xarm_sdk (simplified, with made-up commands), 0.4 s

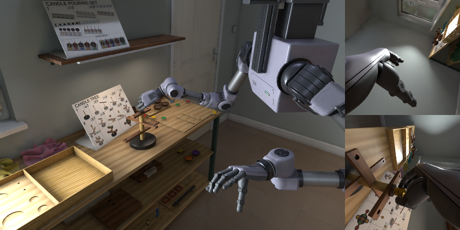R 570 -444 246, 54 -56 -62, 68 73 -7, 23, tips 14 26 124, 22 62 125, 5 64 126, -12 42 56, -28 40 51. L 314 365 309, 59 53 -61, -77 13 -62, 96, tips 15 12 123, 26 -105 124, 5 -106 125, -16 -106 122, -40 -102 103. Base. Camera 533 897 851, -10 -89 -44, -99 10 1
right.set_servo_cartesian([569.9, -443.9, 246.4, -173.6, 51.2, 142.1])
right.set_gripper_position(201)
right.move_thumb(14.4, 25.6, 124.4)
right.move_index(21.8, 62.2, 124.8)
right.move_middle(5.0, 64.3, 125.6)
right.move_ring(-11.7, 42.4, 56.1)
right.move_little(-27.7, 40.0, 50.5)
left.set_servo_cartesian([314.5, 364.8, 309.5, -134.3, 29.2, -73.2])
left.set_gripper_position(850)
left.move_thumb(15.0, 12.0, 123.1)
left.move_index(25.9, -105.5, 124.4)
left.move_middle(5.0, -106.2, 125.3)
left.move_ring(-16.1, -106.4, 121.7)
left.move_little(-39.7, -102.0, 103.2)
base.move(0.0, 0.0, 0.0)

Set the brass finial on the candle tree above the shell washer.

right.set_servo_cartesian([570.8, -443.7, 245.4, -173.7, 51.1, 135.7])
right.set_gripper_position(72)
right.move_thumb(16.3, 37.7, 121.3)
right.move_index(21.9, 58.2, 124.1)
right.move_middle(5.0, 57.7, 123.3)
right.move_ring(-11.5, 41.7, 56.6)
right.move_little(-27.5, 40.1, 50.4)
left.set_servo_cartesian([314.4, 364.9, 309.4, -134.3, 29.2, -73.2])
left.move_thumb(15.0, 11.9, 123.1)
left.move_index(25.9, -105.4, 124.4)
